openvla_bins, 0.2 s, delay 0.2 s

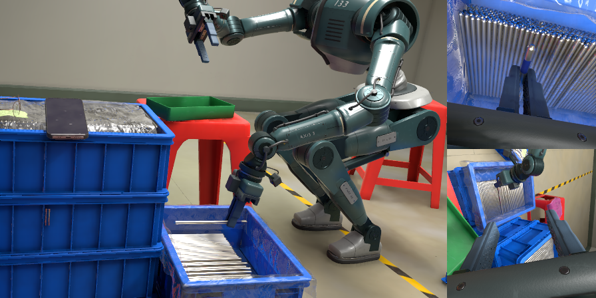R -39 -275 1524, 27 84 -47, 39 -54 -74, 60. L 18 182 1378, -37 91 18, 29 29 -91, 7. Camera 817, 13 -95 -27

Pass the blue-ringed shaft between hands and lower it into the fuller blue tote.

128 128 128 128 128 128 138 125 145 132 127 127 128 0
